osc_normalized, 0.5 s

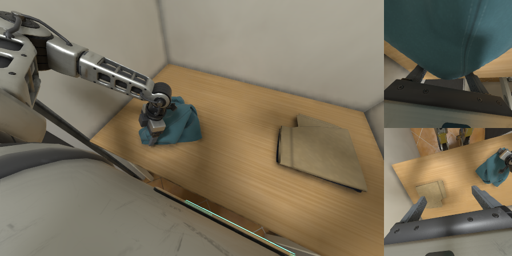R 314 -132 478, 0 0 -100, 0 100 0, 110. L 294 311 44, -27 36 -90, -62 -77 -12, 85. Base. Head 23 55. Camera 106 29 496, 52 23 -82, 40 -92 0

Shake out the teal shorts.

[0.000, 0.000, 0.000, 0.000, 0.000, 0.000, -1.00, -0.011, 0.016, -0.034, 0.000, 0.000, 0.000, -0.53, 0.000, 0.000, 0.000, 0.000, 0.000]
